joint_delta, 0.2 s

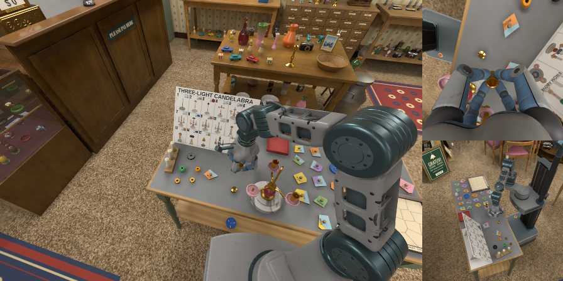R joints 61 -103 24 104 0 52 68, 432 112 149, 1 0 -100, 89 -45 1, 19, tips 0 -19 156, 18 0 157, 0 19 156, -20 0 157. Torso joints 581. Base. Head 8 50. Camera 16 174 789, 64 9 -77, 14 -99 0

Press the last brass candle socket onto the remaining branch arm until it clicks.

R542453411573496520483486t500527483i459500469m500461470r542500469 B500500500 E499500
